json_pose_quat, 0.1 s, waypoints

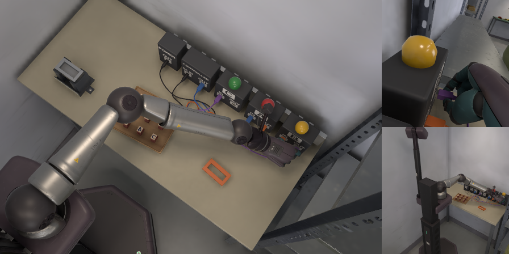R 661 -454 50, 42 -25 -87, -5 -97 25, 0, tips 8 48 119, 14 71 127, 7 45 63, -10 43 56, -22 42 51. Camera 183 -386 1461, 24 16 -96, 58 -81 0
{"arm": {"position": [0.661, -0.454, 0.050], "rotation": [0.129, 0.967, 0.003, 0.218], "gripper": 0.000, "thumb": [0.008, 0.048, 0.119], "index": [0.014, 0.071, 0.127], "middle": [0.007, 0.045, 0.063], "ring": [-0.010, 0.043, 0.056], "little": [-0.022, 0.042, 0.051]}}

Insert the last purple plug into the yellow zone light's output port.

{"arm": {"position": [0.675, -0.443, 0.052], "rotation": [0.126, 0.966, 0.015, 0.225], "thumb": [0.019, 0.075, 0.103], "index": [0.025, 0.018, 0.099], "middle": [0.007, 0.045, 0.064], "ring": [-0.011, 0.042, 0.057]}}
